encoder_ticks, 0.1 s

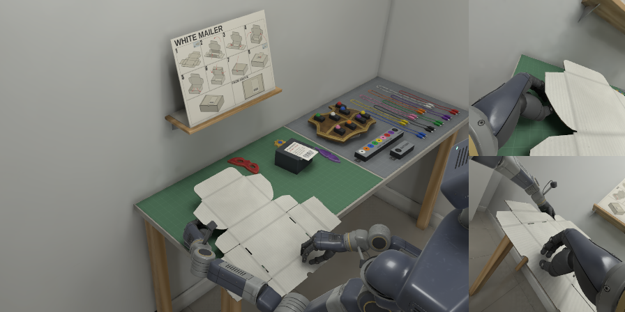R joints -12 -2 -16 112 16 -45 -17, 441 51 762, 38 33 -87, 66 56 50, 10, tips 15 35 124, 23 60 125, 6 60 125, -10 40 66, -22 39 60. L joints 21 48 -5 42 69 -50 -6, 739 240 791, 33 -82 -47, -94 -32 -9, 11, tips 15 -34 124, 24 -60 125, 6 -60 125, -10 -40 66, -21 -39 60. Torso joints 440. Base. Camera -263 921 1952, 64 -51 -58, -62 -78 1
1907,2030,1868,3324,2229,1532,1859,10,15,35,124,23,60,125,6,60,125,-10,40,66,-22,39,60,2288,2598,1995,2523,2834,1482,1982,11,15,-34,124,24,-60,125,6,-60,125,-10,-40,66,-21,-39,60,440,0,0,2048

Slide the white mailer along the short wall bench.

1907,2030,1868,3324,2230,1533,1858,13,15,32,125,23,60,125,6,59,125,-10,40,66,-21,39,59,2288,2597,1995,2523,2833,1482,1982,11,15,-33,124,23,-60,125,7,-59,126,-10,-40,66,-21,-39,60,440,0,0,2048
